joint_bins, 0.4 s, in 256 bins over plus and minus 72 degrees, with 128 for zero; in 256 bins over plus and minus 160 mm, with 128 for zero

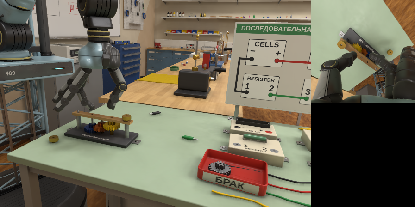R joints -17 31 -21 107 15 45 108, 691 9 944, -1 0 -100, -49 -87 0, 35, tips 0 -30 176, 30 115 165, 0 28 178, -30 122 159. Torso joints 475. Camera 1235 -385 1148, -62 73 -29, 76 65 3

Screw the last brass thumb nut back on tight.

145 122 143 137 116 122 66 58 128 128 128 128 130 127 128 128 128 128 129 127 128
